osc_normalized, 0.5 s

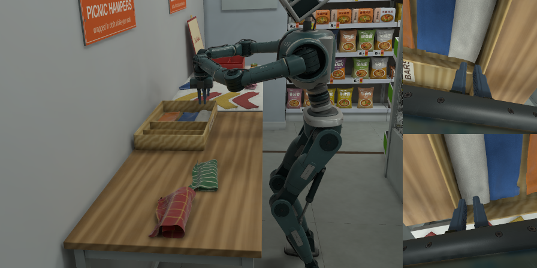R 527 -166 136, 0 1 -100, 100 -2 0, 13. L 528 -10 137, 0 0 -100, -100 2 0, 13. Base. Camera 259 2048 706, 13 -93 -34, -99 -12 -4

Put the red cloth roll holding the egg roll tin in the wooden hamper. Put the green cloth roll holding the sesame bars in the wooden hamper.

[0.000, 0.000, 0.000, 0.000, 0.000, 0.000, 0.76, 0.000, 0.000, 0.000, 0.000, 0.000, 0.000, 0.76, 0.014, 0.241, -0.002]
